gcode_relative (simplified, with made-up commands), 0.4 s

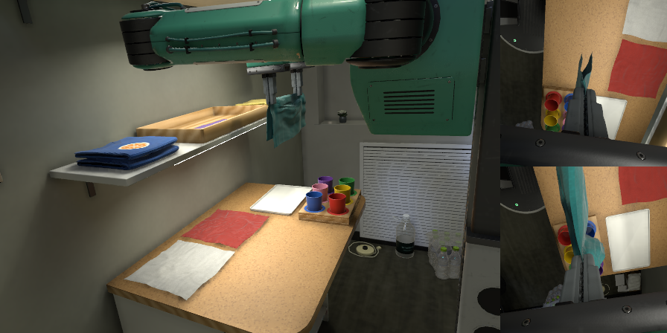R 427 -231 494, -1 0 -100, 100 4 -1, 2. L 425 -41 495, -1 0 -100, 100 4 -1, 2. Base. Camera -31 801 601, 52 -80 -30, -85 -52 -10

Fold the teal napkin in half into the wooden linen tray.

T1 G91 G1 X0.3 Y-0.1 Z4.9 A0.0 B0.0 C0.0 S0.0
T2 G91 G1 X0.4 Y0.0 Z4.4 A0.0 B0.0 C0.0 S0.0
